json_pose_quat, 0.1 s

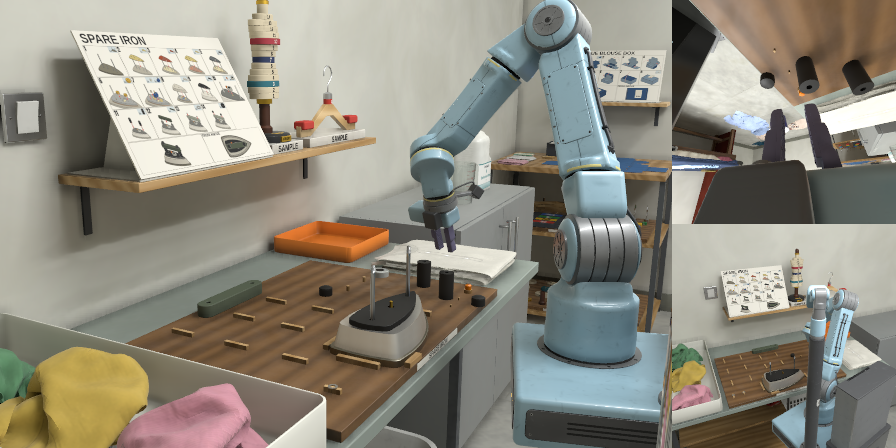R 316 -243 151, -19 -25 -95, 82 -57 -1, 21. Base. Camera 223 1192 513, 22 -95 -22, -97 -23 0
{"arm": {"position": [0.316, -0.243, 0.151], "rotation": [0.068, 0.874, 0.459, -0.144], "gripper": 0.021}, "base": [0.000, 0.000, 0.000]}

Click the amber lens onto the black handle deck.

{"arm": {"position": [0.296, -0.285, 0.115], "rotation": [0.072, 0.876, 0.455, -0.145]}}
